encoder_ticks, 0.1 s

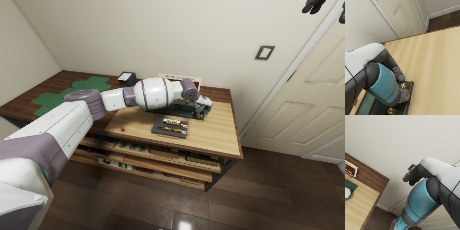R joints 113 56 -55 108 -102 105 -134, 631 -289 583, 0 0 -100, 100 0 0, 119, tips 21 -14 152, 30 130 154, 6 130 155. L joints 82 30 -81 95 63 -51 12, 713 -64 49, 0 -1 -100, -59 81 -1, 10, tips 21 -37 154, 24 -80 155, 9 -55 92. Torso joints 531. Base. Head 12 47. Camera 154 16 626, 66 14 -74, 20 -98 0
3339,2688,1426,3280,891,3239,519,119,21,-14,152,30,130,154,6,130,155,2980,2392,1122,3125,2762,1463,2182,10,21,-37,154,24,-80,155,9,-55,92,531,0,0,2048,2181,2587

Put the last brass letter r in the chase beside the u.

3339,2688,1426,3279,891,3239,518,119,21,-14,152,30,130,154,6,130,155,2978,2391,1122,3123,2759,1464,2182,11,22,-37,154,23,-80,155,9,-55,92,531,0,0,2048,2181,2586
